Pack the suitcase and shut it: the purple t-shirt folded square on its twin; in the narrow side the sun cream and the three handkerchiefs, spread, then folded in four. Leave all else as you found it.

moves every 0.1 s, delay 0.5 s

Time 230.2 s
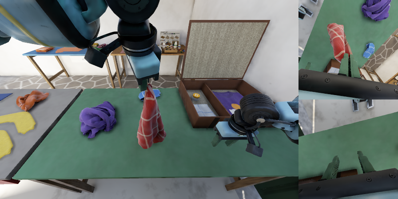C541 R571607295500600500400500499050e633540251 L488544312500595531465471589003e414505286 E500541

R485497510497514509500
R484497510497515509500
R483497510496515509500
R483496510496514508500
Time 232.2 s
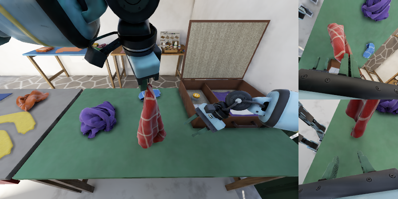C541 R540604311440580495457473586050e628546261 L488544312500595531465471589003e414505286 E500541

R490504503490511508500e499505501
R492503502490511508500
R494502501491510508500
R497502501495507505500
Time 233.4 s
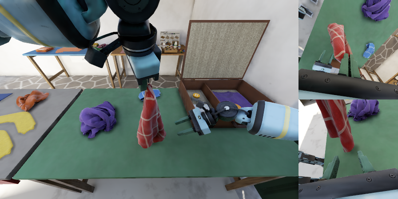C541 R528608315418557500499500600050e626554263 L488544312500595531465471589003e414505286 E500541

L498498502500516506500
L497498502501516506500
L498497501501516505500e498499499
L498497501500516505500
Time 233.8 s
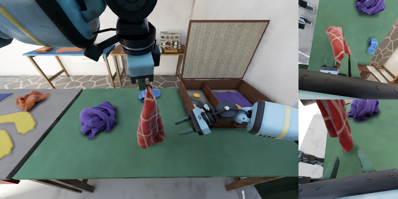C541 R528608314418557500499500600050e626554263 L488544312500595531484470594003e413507287 E500541

L497497502500516505500
L497498502500516505500
L498498501500516505500
L498498501500516505500
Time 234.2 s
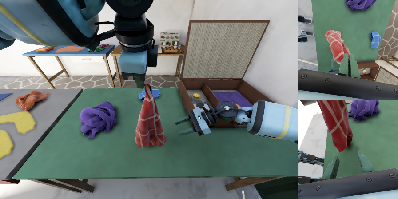C541 R528608314418557500499500600050e626554263 L487543313499595531514470594003e413508287 E500541

L498498501500516505500
L498498500500516505500
R500499500500500501500 L498498500500516505500e499499499
L498498500500517505500
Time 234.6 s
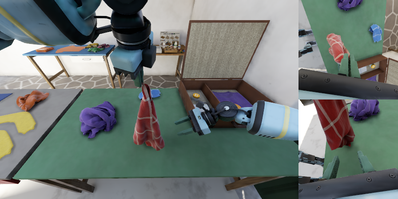C541 R528608315418557500499500600050e626554264 L486542314500595531539472587003e412508288 E500541

R500498499500500502500 L498498500500517505500
R500496500500500502500 L498498500500516505500
R500496500500500502500 L498498500500516506500e497494496
R500496500500500502500 L498498500500516506500e498488493
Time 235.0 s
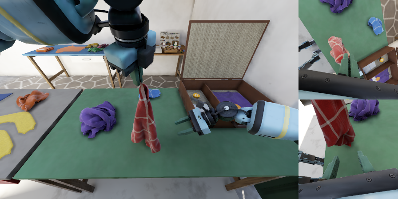C541 R528608315418557500499500600050e626554264 L485541314500595531559475577003e412509288 E500541

R500495499500500502500 L498498500500516505500
R500495500500500502500 L499499500500516505500
R499494501500500502500 L498499500500516505500
R500494501500500502500 L499498500500516505500
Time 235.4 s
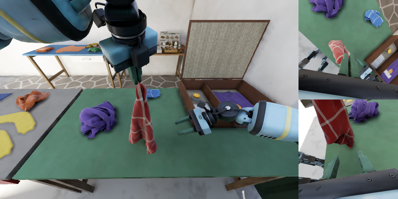C541 R528607314417555500499500600050e627554263 L484540314500595531580482557003e411509288 E500541

R500494500500500502500 L499498500500516505500e499499499
R500494500500500502500 L499499500500517505500
R500495500500500502500 L499499500500516505500
R500495500500500502500 L499499500500516505500
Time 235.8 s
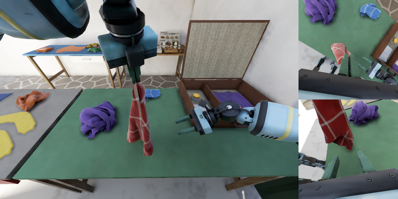C541 R528605314415553500499500600050e627555262 L483539314500595531593489535003e410507287 E500541

R500496500500500502500 L499499500500516505500
R500497500500500502500 L499499500500515505500e499495497
L500499500500509503500
R500500499500500501500 L500499500500503501500
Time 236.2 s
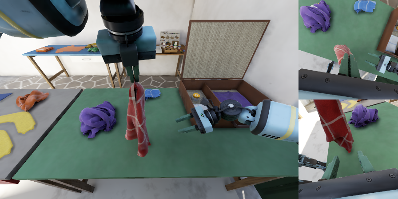C541 R528603314414551499499500600050e628555261 L483538314500595531599496515003e410507286 E500541

L500501500
hold
R500499501
hold
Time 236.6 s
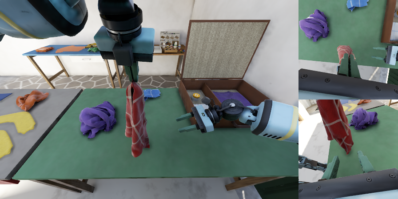C541 R528600314412548500499500600050e628555260 L482538314500595531599504487003e410507286 E500541

R500500500
hold
hold
hold
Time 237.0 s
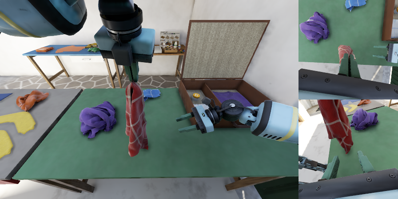C541 R528601314412547500499500600050e628555260 L482538314500595531599505485003e410507286 E500541

hold
hold
hold
hold
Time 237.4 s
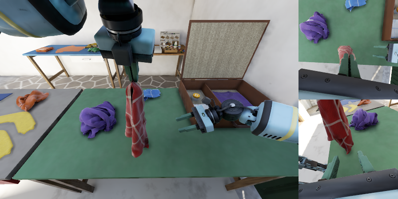C541 R528600314412547500499500600050e628555260 L482538314500595531599505485003e410507286 E500541

hold
hold
hold
R497499501500496499500 L500500499500506502500
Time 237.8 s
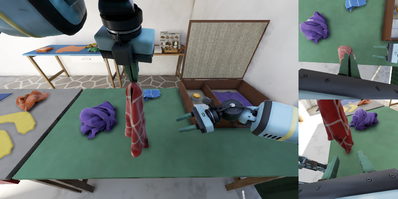C541 R528600314412547500499500600050e628555260 L482538314500595531599505485003e410507286 E500541

R493499501500492498497 L500500499500512504500
R490499502501491497500 L500500499500514504500
R489499503501491497500 L500500498500514504500
R487498503501491497500 L500500497500513504500
R485498503501491497496 L500500497500513504500e499497498
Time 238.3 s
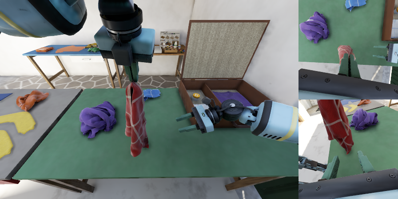C541 R528600314412547499499500600050e628555260 L482538314500595531598506484003e409507286 E500541

R485498504501491497500 L500500498500514505500e498492495
R485499504501491497500 L499499498500514505500e499490494
R484499503500491497500 L500500497500514504500
R484498503500491497497 L500500497500513504500
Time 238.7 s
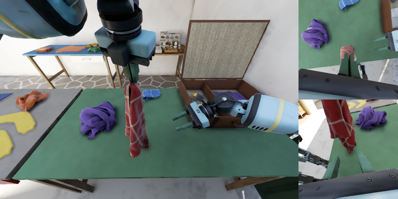C541 R524600315415551487485499599047e624555267 L482538313500595531592512464003e410508287 E500541

R485498504501491498500 L500500498500513504500
R486498503501491498500e479495517 L500500498500514504500
R487499502501491497500 L500500497500514504500
R488498503501491497496 L500500497500513504500
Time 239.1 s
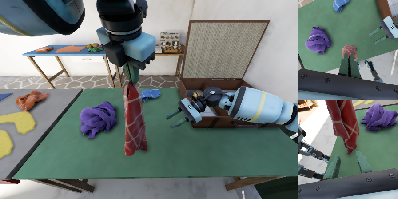C541 R517599317420555476471499596043e616554276 L482538312500595531582518445003e409505285 E500541

R491499502501491497500 L500500499500513504500e499499499
R493499501501491498500 L500500500500512504500
L500499499500508503500
R499500501500498499500
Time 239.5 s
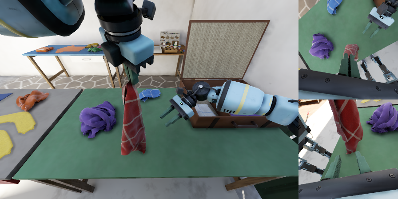C541 R511599318425557467460500591040e607553283 L482538311500595531569522432003e409506285 E500541

hold
R500500500500500500500
hold
hold
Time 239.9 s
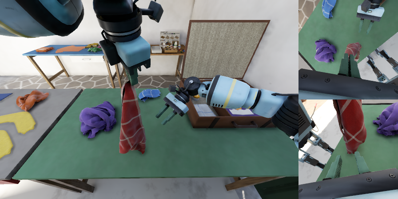C541 R507598319433561457446500584036e599552289 L482538310500595531552526419003e409506285 E500541

hold
hold
hold
hold
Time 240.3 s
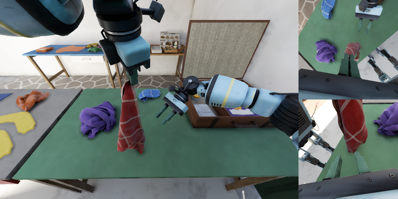C541 R507598319434561457446501584036e598552290 L482538310500595531550527418003e409506285 E500541

hold
hold
hold
hold
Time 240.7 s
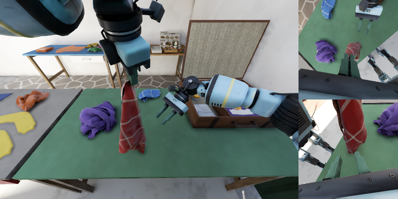C541 R507598319434561457446501584036e598552289 L482538310500595531551527418003e409506285 E500541

hold
hold
hold
hold
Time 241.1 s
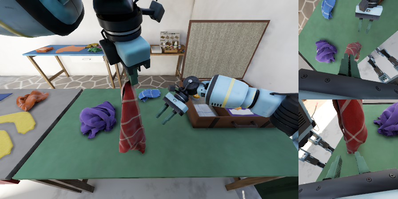C541 R507598319434561457446501584036e598552289 L482538310500595531551527418003e409506285 E500541

hold
hold
hold
hold
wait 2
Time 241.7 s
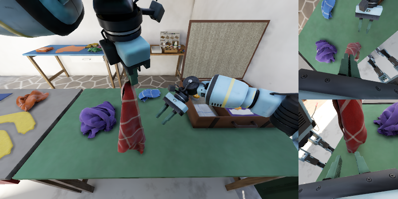C541 R507598319434561457446501584036e598552289 L482538310500595531551527418003e409506285 E500541

hold
R496503496500500500497
R492507492500500500494
R489510489
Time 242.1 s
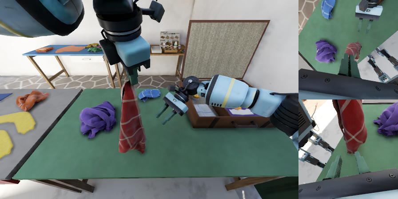C541 R507598319434561457446501584036e598552289 L482538310500595531551527418003e409506285 E500541

R488511489500500500497
R486511487
R486511487500500500497
R487510488
R487508490
